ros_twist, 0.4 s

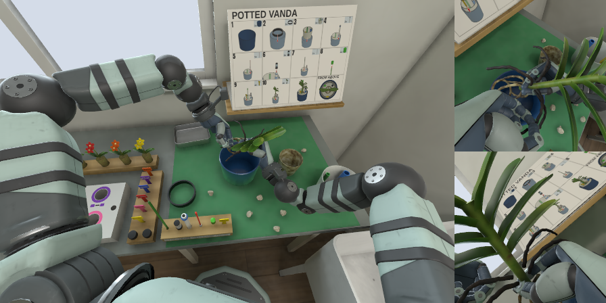R 523 70 1002, 11 98 15, 98 -14 15, 0, tips 14 30 105, 15 37 103, 5 38 52, -9 36 47. L 458 98 1031, -64 -52 -57, -73 17 66, 0, tips 16 -35 90, 16 -46 92, 5 -37 56, -9 -35 50. Base. Head 15 51. Camera 129 20 1445, 60 16 -78, 25 -97 0

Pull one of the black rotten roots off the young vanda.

right_twist: {linear: {x: 0.001, y: 0.000, z: 0.000}, angular: {x: 0.00, y: 0.00, z: 0.00}}
right_gripper: {position: 0.000}
right_thumb: {thumb_x: 0.000, thumb_y: 0.000, thumb_z: 0.000}
right_index: {index_x: 0.000, index_y: 0.000, index_z: 0.000}
right_middle: {middle_x: 0.000, middle_y: 0.000, middle_z: 0.000}
right_ring: {ring_x: 0.000, ring_y: 0.000, ring_z: 0.000}
left_twist: {linear: {x: 0.029, y: -0.014, z: -0.025}, angular: {x: 0.00, y: 0.00, z: 0.00}}
left_gripper: {position: 0.000}
left_thumb: {thumb_x: -0.004, thumb_y: 0.013, thumb_z: 0.008}
left_index: {index_x: -0.004, index_y: -0.010, index_z: 0.008}
left_middle: {middle_x: 0.000, middle_y: 0.000, middle_z: 0.006}
left_ring: {ring_x: 0.000, ring_y: 0.000, ring_z: 0.003}
cmd_vel: {linear: {x: 0.000, y: 0.000}, angular: {z: 0.000}}
head: {pan: 0.00, tilt: 0.00}
